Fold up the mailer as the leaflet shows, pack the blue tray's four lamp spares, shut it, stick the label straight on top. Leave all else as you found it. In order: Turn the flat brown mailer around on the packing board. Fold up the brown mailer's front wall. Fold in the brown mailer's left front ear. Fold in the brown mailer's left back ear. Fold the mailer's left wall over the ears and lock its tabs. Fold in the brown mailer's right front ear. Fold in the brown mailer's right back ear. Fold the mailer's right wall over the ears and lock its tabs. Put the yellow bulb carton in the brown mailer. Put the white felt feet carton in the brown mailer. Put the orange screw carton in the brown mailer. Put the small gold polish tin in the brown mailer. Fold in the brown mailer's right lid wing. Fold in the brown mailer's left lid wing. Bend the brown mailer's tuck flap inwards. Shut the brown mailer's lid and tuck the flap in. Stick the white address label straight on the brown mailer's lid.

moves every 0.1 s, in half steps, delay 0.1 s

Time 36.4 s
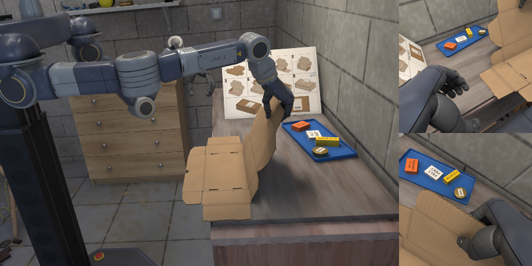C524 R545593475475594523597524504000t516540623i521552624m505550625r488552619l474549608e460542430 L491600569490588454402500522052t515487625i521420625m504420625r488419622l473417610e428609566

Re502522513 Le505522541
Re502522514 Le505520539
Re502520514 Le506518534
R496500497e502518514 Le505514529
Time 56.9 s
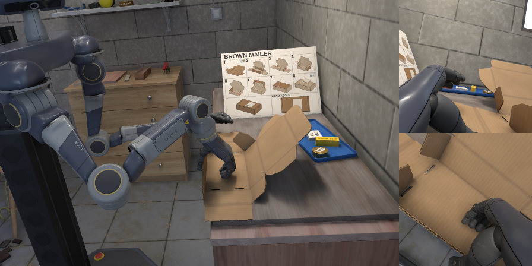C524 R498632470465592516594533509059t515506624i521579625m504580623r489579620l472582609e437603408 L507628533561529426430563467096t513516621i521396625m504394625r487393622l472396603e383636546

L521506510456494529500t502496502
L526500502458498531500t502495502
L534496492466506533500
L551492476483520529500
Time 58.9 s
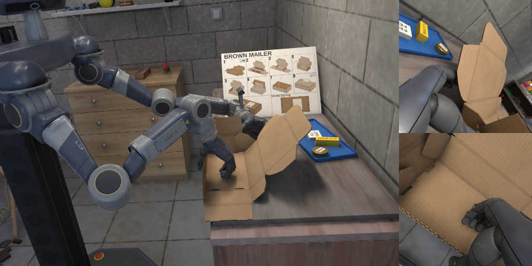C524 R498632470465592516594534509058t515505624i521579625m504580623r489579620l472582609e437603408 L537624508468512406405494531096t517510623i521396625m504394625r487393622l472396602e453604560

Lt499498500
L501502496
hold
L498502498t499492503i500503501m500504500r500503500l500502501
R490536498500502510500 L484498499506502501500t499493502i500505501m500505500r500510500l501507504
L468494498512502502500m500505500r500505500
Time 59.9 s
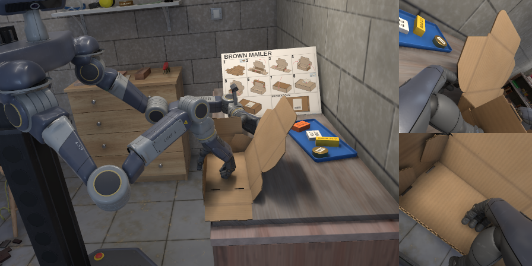C524 R498632470467593516594532509058t515505624i521579625m504580623r489578620l472582609e437604408 L529622508466521408406489532084t515502625i521404627m504401625r487401622l473402606e444613563

R490538496501500508500 L463492494514504500500t503456495i500520502m500510500
R490538496501500508500 L465490492514502500500t502468496i500515502m500507500e479514517
L476492484508496501500t503475492i500517497m500516498r500506500l500504502
L489492470504486501500t502489495i500514496m500514499r500514500l500512503
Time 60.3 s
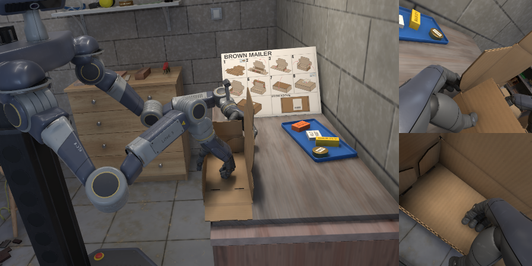C524 R498632470470594516595529509058t515505624i521579625m504580623r489578620l472582609e436604408 L520620508464530412407485533044t514472625i521415629m504411625r487403622l472403606e439617566

L490500462506478501500t502500498i500510496m500510499r500518500l500517503
L488506461510474504500t503505501i500505499m501507500
L488514465510474504500t504507502i500501500m501504500r500501500
L491524472510474504500t504508503i500499500r500501500
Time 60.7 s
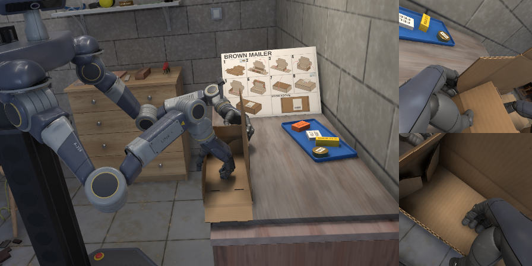C524 R497633470470594515595529508058t514504624i520577625m504578623r488576620l472582609e435605407 L520619505477534409403483518037t511471621i521420625m504417625r487416622l472419609e433622566

L491530480510466504500t503505502i500501499m500506499r500501500l500503500
L490532486509458506500t501504502r500501500l500504500
L490530488516456503500t498504502i500502500
L492528490522456500500t496518503i500499501m499494501l500495500
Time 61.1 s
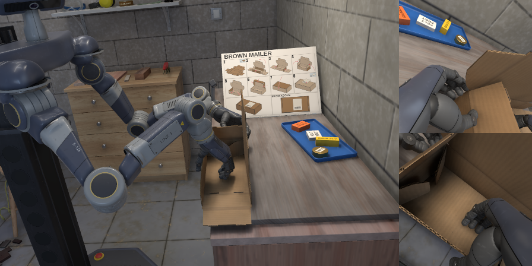C524 R497633470470594516595529508057t514505624i520576625m504578623r488575620l472582609e435605407 L519622505500539408402480492037t518473622i521420625m505422625r487419622l472422609e423628564

L490524490525456498500t494527502i500491501m499489501r500493500l500486500
L488524488522464500500t492539499i500484500m500482500r500485500l501483498
L491522480514482502500t490541497l501488497
Lt488544494l500493497
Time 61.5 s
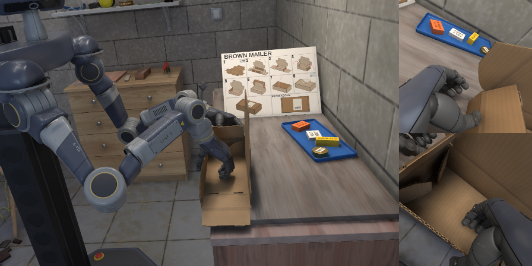C524 R497633470470594516595530508056t514506624i520576625m504578623r488575620l472582609e435605408 L518623508528551419410485459051t522479624i521413626m504412626r487412622l472410609e415632559

R503502496500500500500 L503502496500500500500t487543491m500497500
Lt487539489
Lt492524490
Rt501502500 Lt498507496
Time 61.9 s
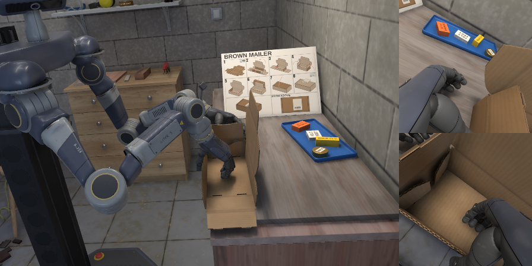C524 R498632469471594516596528508062t514505624i521583626m504582624r488579621l472582609e435605407 L519623508530552420411484456096t510520619i521405625m504404625r487404622l473407608e415633559

Lt501500500
Lt503497501
R500510498t501504500i500499499 Lt504493503
R496524501501502508500t500505500m500501501 L493508491504496501500t506489504
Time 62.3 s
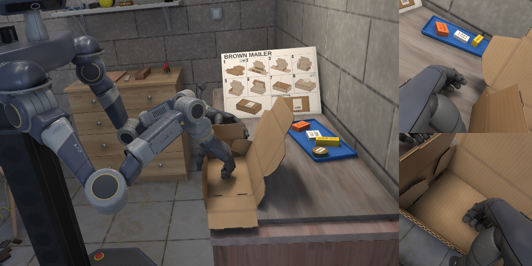C524 R497632469471594516596528508062t515506624i521585626m504583624r488580621l472582609e435605407 L519623508530552420411485456096t508524617i521405625m504404625r487404622l473406607e414633559

R491544505500504512500 L485516481510494502500t506487504
R489548504500504514500t500503500m500502502 L485516481t506484503
L495516483504496501500t504487503
Rt501501501i500502501 Lt504491502
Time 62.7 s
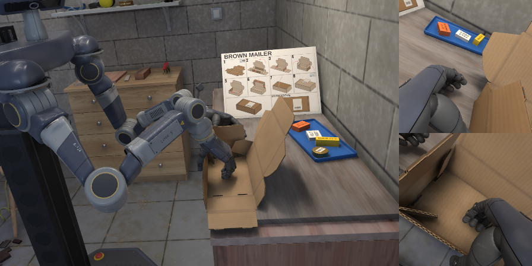C524 R498632470471594516596529505060t515507624i521582625m504582623r488579620l472582609e436605408 L516624508531555422412486455093t512513621i521405625m504404625r487404622l473406607e413633558

hold
Rm500504503 L506514489t502497501
Lt501498501
Rt500508500i500501500m500503502 Lt500498501
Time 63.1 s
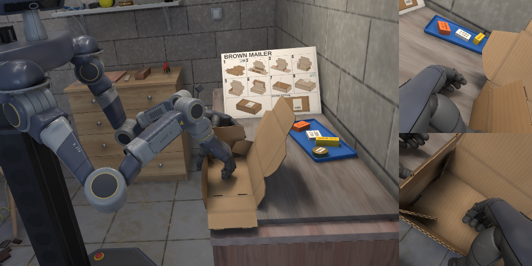C524 R498632470472595516596528505064t516503624i521582625m504582623r488579620l472582609e435605408 L516624507532555423412486454086t516505623i521405625m504404625r487404622l473406607e413633558

Rt500512500i500499500m500502502 L510510492500506498500t500503501i500494500m500495500r500494500l500493497
Rt500516499i500497500m500501502 L525506498491526494500t500506500i500492500m500490500r500492500l499490495
Rt499512500i500498501 L538504505484540489500t499507499r500492500
Rt499507501i500500501m500502503 L544500506480544486500t499506499i500495499r500494500
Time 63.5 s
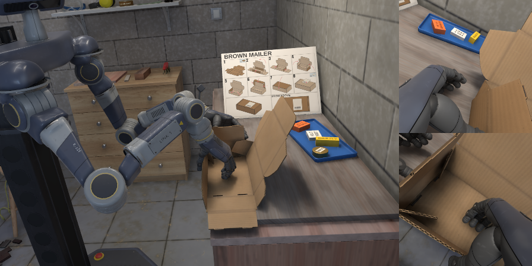C524 R498632470472595516596527505059t516507624i521582625m504582623r488579620l472582609e435605408 L518624507525552418408486463093t517507624i521399625m504399625r487399622l473401605e415632559

Rt499500501i500502501m500504503 L544498504478544484500
R486544502501500520500t499498500 L542496501478546484500
R486542502502498523500t499498500i500503501 L545496498478540488500t500499500
R486542502502498523500i500504501 L555498497477526494500
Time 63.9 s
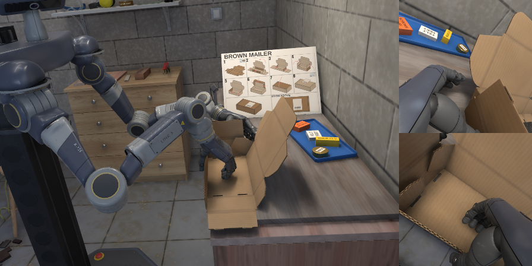C524 R498632470471594516596529505055t516510625i521580625m504580623r488578620l472582609e436605408 L526624507498537407400493499096t515514623i521395624m504394625r487393622l472397603e426626565

R484542501502498523500t499499500m500505502 L555500489477518502500t500498501
R483542503500498524500 L538502470480522509500
R483540503500498524500t499500500 L519502461484522509500t501497501
R483540503502498523500 L506500475491512507500
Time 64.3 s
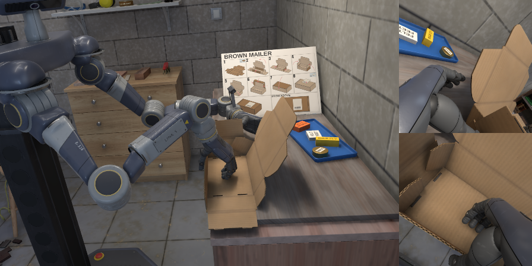C524 R499632470466593516594534505058t516507625i521581625m504580623r488578620l472582609e438603409 L535623504479520404402494520096t515513623i521395624m504394625r487393622l472397603e443615562

R481542503502498523500
R481542503 Lt501497501
hold
L500502500502500500500
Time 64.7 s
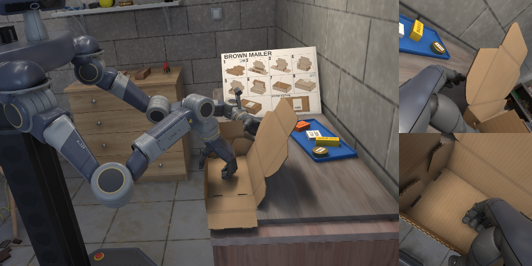C524 R499632470462591517593537505059t516506625i521581625m504581623r488578620l472582609e439602410 L536622501473516405404493526096t515511623i521395624m504394625r487393622l472397603e447611560

hold
L500502500
hold
Lt500497501i500501500m500501500r500501500l500501501
Rt499501500 L490498498502500500500t500491501i500505501m500509500r500510500l500504502
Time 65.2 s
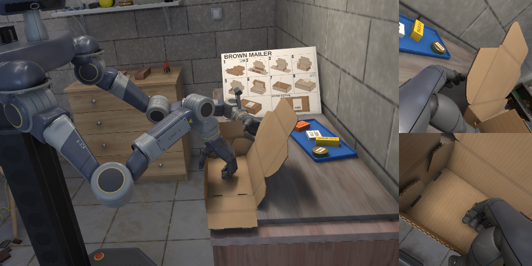C524 R499632470462591517593537505059t516506625i521581625m504581623r488578620l472582609e439602410 L536623501473516405404493526096t516510624i521395624m504394625r487393622l472397603e447611560

L472494497508504501500t499492501i500505501m500510500r500511500
Ri500504501 L462492497510506502500i500502500m500505500r500505499l500502501
L460490497512506502500i500498499m500503500r500503500
L460490497512506502500r500501500
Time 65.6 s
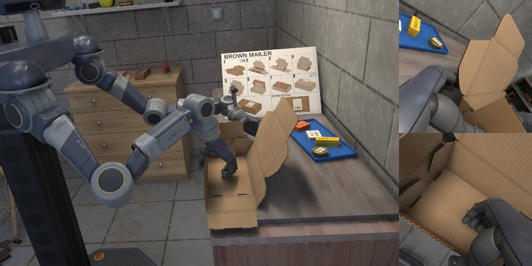C524 R499632470462591517593537505059t516506625i521581625m504581623r488578620l472582609e439602410 L530622500470521407405490528083t515502625i521405627m504402625r487402622l472401605e443614562

L460490495512506502500t501493501m500503500r500503500l500503502
L462490495512506502500t501476501i500505501m500506500e482510519
L464490496510506502500t502461497i500513502m500510500e487506518
L474494496508504501500
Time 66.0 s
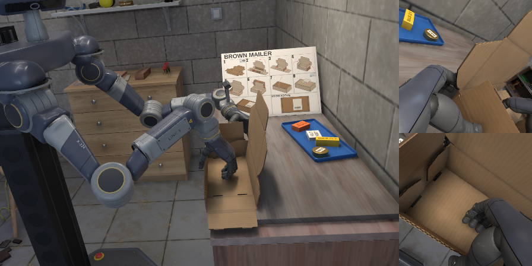C524 R499632470462591517593537505059t516506625i521581625m504581623r488578620l472582609e439602410 L521619500466529410406486531067t514489626i520407628m504407625r487405622l472404607e439618566

L489498496t502480494i500509499m500511499r500503500l500502501
Lt501494497i500511497m500513499r500512500l500509502
Lt500504500i500508497m500511499r500516500l500513502
Lt500509502i501504498m500507500l500512501
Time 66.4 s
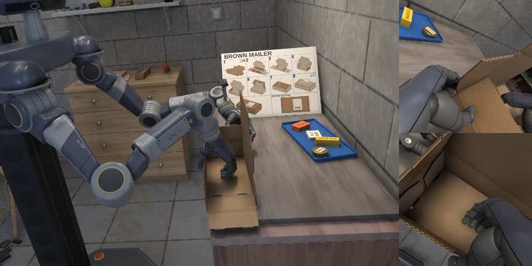C524 R498632470462591517592538506058t516506624i521579625m504579623r488577620l472582609e439602410 L519619500466531412406485531036t516467622i520417627m504416625r487412622l472411609e437618567

Lt500510502i501499499l500504500
Rt499503500r500510501l500506500 L493500495500498500500t500511502i501497500m500501500r500501500
L483500491500492500500t499518502i500491500m500493500r500493501l500491499
R486540502500500514500t498505500i500504500m500504502r500501501l500499500 L482500485500488502500t499525501i500486500m500486500r501490500l501488498
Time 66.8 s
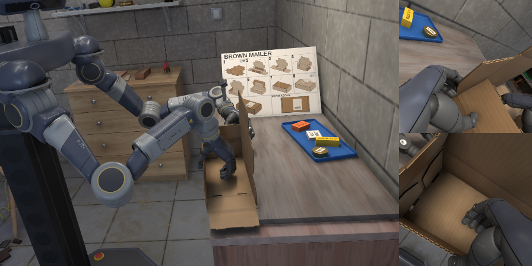C524 R498632470461591517592538506057t517506624i521578625m504579623r488576620l472585609e439602410 L518619500467532411406485529046t516478624i521417626m504418625r487417622l472418609e437619567

Rl500492500 L488498478500488502500t500524500i500487499m500486500r501490500l501487497
L492500476504484501500t500520499m501488500r500488499
R486540500 L494508479508476503500t501514498m500495500r500491499l500496498
L493514483510472504500i500499500r500496500l499497499
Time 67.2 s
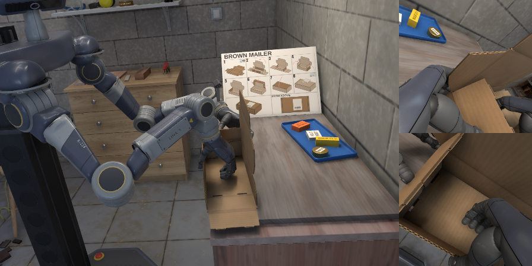C524 R498632470461591517592539505056t516506624i521578624m504578622r488576620l472579609e439602410 L516618497477533408403484518088t514505625i521403625m504401625r488403622l473404606e431623567

L495518485510472504500m500501500
L498516489508480501500r500501500l500499500
Lt499497500
Lt499494502i500501501
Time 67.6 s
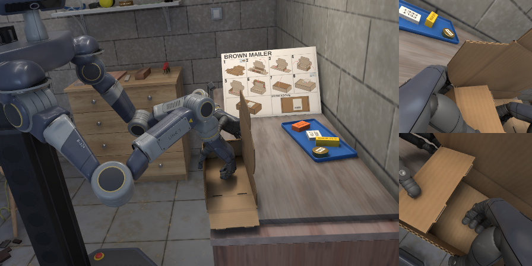C524 R498632470461591517592538505056t516506624i521578624m504578622r488576620l472579609e439602410 L516621495492538408402481501096t516513623i521402625m504401625r488401622l472401605e425627565

Lt499486503i500504501m500502500
Lt499481504i500507501m500504500
Lt499480503i500508500r500507500l500505502
Lt498480502i500508500m500504500
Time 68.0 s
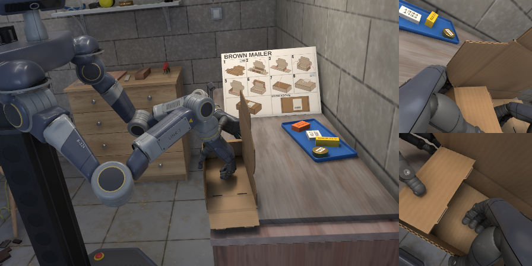C524 R498632470461591517592538505056t516506624i521578624m504578622r488576620l472579609e439602410 L516621495492538408402481501083t518504625i521407626m504404625r488401621l473402606e425627565

L501506496502498498500t497488501i500504500m500502500
L496512501506486499500t497494500m500502500r500502500l500503501
L489518506511470498500t497499499i500501500l500503501
L488520508515460496500t497502499i500499500
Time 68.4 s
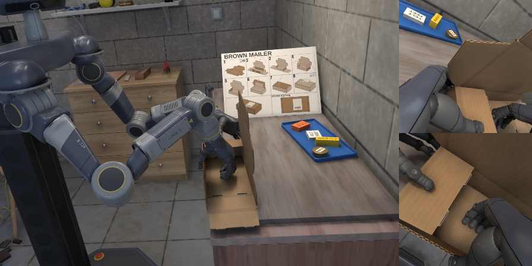C524 R498632470461591517592538505056t516506624i521578624m504578622r488575620l472579609e439602410 L516622495498540408402481493069t519493626i521411626m504407625r488405621l472408608e424628565

L490518508519458497500t497503499r499502500l500502501
L490518508522454500500m500501500r499502501l500502501
L488514510524450502500t497503500r500501500
L490510508516464503500t496502500
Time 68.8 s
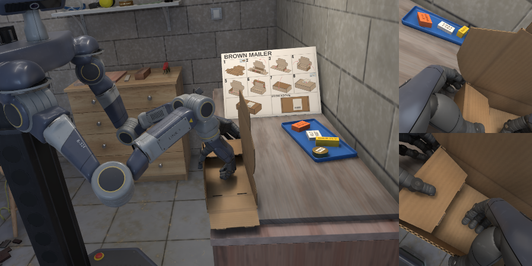C524 R498632470461591517592539505056t516506624i521578624m504578622r488575620l472579609e439602410 L515625498527552419409486460074t519496625i522408626m504406625r487406622l472410609e415632559

L497508504508486501500r500501500
Lt495506499i500494500m500496500r500496500l500492497
L502508500502500500500t494509498i500492499m500494500r500495500l500491496
Lt493510498m500495500
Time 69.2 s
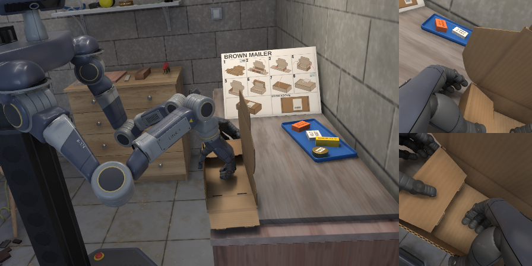C524 R498632470461591517592539505056t516506624i521578624m504578622r488575620l472579609e439602410 L514625499536556425414488450077t520499625i521407626m504406625r488405622l472407608e413633557

R486538500 Lt493501499i500501499m500504500r500504500l500504502
R486526500 L498506500502496502500t495488500i500512500m500512500r500513500l500513502
R486512500 L494506499500490502500t496487500i500513500
R488506500 L492506501500488502500t496487500i500513500m500512500r500512500l500506500
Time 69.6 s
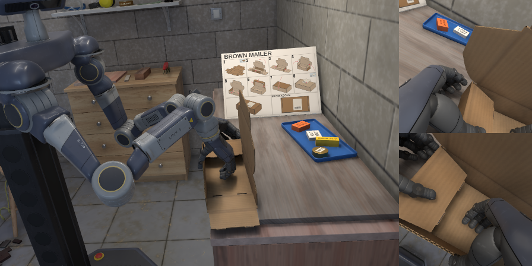C524 R498632470460590516592540505056t516508624i521580625m504579623r488576621l472579609e439602410 L514625499537556426416487448075t519501624i521410625m504410625r488411621l473414609e413633557

R492500501503500509500t499500500i500505501m500506502r500508501l500503500 L494506501501488504500t496487500i500506500m500510500r500505500l500504500
R499472508512504492500t500501500i500500501m500501502r500499500l500499500 L494506501501488504500t496487500i500505500m500505500r500505500
R509442518523508475500t500499500i500502500m500504501r500508500l500509500e483506483 L492504501499488504500t496492500i500501500r500505500l500504500
R523450530528510466500t500498500i500501500 L490506500499488504500t497495500i500504500m500500499r500505500
